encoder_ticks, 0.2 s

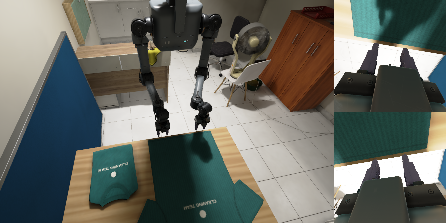R joints 12 -1 -8 80 -1 -92 10, 500 -181 874, 0 -1 -100, 0 -100 1, 50. L joints 19 -10 -22 68 54 -88 -30, 498 98 874, 0 0 -100, 0 -100 0, 49. Torso joints 584. Base. Camera 1140 -282 1838, -65 13 -75, 19 98 1
2186,2032,1955,2954,2033,1006,2156,50,2262,1936,1794,2820,2660,1042,1710,49,584,0,0,2048

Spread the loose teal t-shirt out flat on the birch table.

2185,2032,1956,2965,2034,996,2155,50,2264,1945,1780,2830,2667,1026,1714,49,560,0,0,2048
